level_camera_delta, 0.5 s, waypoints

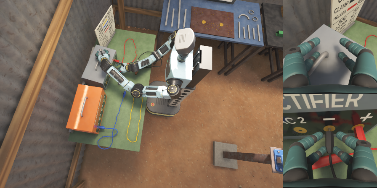R -155 1328 670, -73 63 25, 33 0 95, 26, tips 19 -21 131, 19 21 131, -19 13 129, -19 -15 130. L -275 1198 744, -29 53 80, 94 -1 35, 40, tips 19 28 131, 19 -28 131, -19 -32 132, -19 28 131. Base. Camera 2204, 5 95 31, 100 -5 0

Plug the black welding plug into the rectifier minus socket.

R496500502500500501500t500500500i500500500m500478489r500523488 L503502499500497498501t500500500i500500500m500523493r500500500 B500500500
